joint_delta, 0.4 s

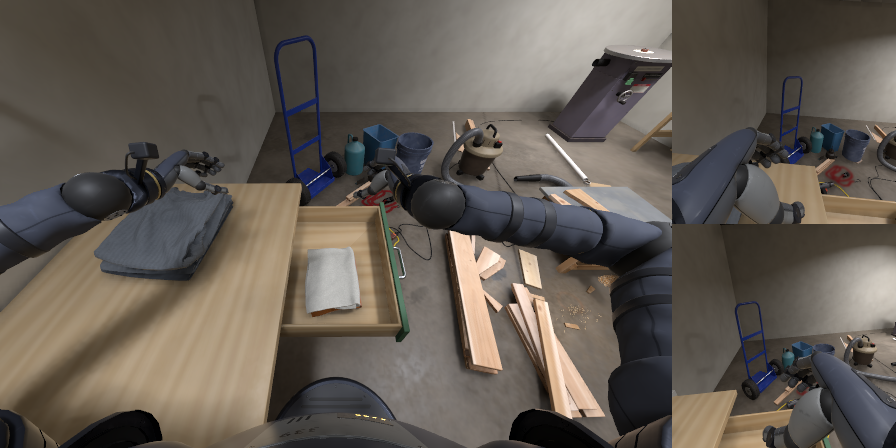R joints 75 47 -78 130 21 -72 121, 548 -66 1060, 44 58 -69, 89 -38 25, 60, tips 15 9 124, 21 84 125, 4 84 125, -13 85 122, -27 87 109. L joints 68 81 -70 122 42 -34 97, 565 277 1059, 43 -58 -69, -90 -37 -25, 60, tips 15 -9 124, 21 -84 126, 4 -84 125, -12 -85 122, -28 -87 109. Torso joints 680. Base. Head 0 49. Camera 128 0 1388, 66 0 -75, 0 -100 0

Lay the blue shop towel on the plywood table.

R454482529493443511587499t500500500i500500500m500500500r500499500 L465537511494472577617499i500500500m500500500r500500500l500500500 B500500500
